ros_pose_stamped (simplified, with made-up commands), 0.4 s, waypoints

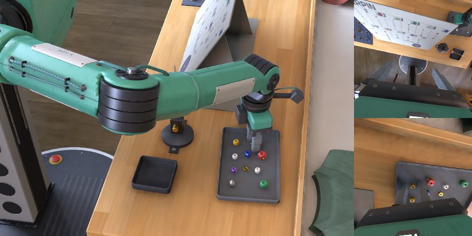R 642 -169 866, 1 0 -100, 33 -94 0, 30. L 420 81 1219, 0 0 -100, 0 -100 0, 110. Camera 652 -1160 1901, -14 70 -70, 99 16 -3
right_pose: {position: {x: 0.6422, y: -0.1685, z: 0.8661}, orientation: {x: 0.985, y: 0.170, z: 0.004, w: 0.002}}
right_gripper: {position: 0.0299}
left_pose: {position: {x: 0.4199, y: 0.0807, z: 1.2189}, orientation: {x: -1.000, y: 0.000, z: 0.000, w: 0.000}}
left_gripper: {position: 0.1100}

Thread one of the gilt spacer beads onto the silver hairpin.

right_pose: {position: {x: 0.6422, y: -0.1676, z: 0.8664}, orientation: {x: 0.985, y: 0.170, z: 0.004, w: 0.001}}
right_gripper: {position: 0.0078}
left_pose: {position: {x: 0.4203, y: 0.0808, z: 1.2186}, orientation: {x: -1.000, y: 0.000, z: 0.000, w: 0.000}}
